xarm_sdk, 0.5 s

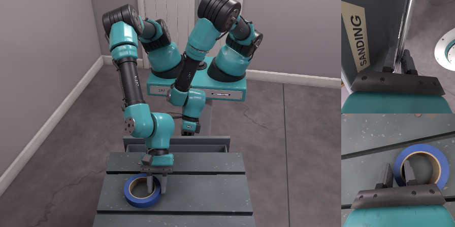R 822 -57 204, 68 7 -73, 10 -99 0, 29. L 474 -13 57, 47 -15 -87, -88 -11 -46, 19. Camera 1409 96 992, -76 -13 -63, -15 99 -3
right.set_servo_cartesian([821.6, -57.1, 204.2, -180.0, -42.8, 5.8])
right.set_gripper_position(262)
left.set_servo_cartesian([473.6, -13.3, 56.6, -151.9, -10.4, -88.6])
left.set_gripper_position(176)

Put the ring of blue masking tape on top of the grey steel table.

right.set_servo_cartesian([819.4, -57.4, 214.9, -180.0, -42.8, 5.8])
right.set_gripper_position(376)
left.set_servo_cartesian([468.2, -11.4, 65.1, -151.9, -10.4, -88.8])
left.set_gripper_position(243)
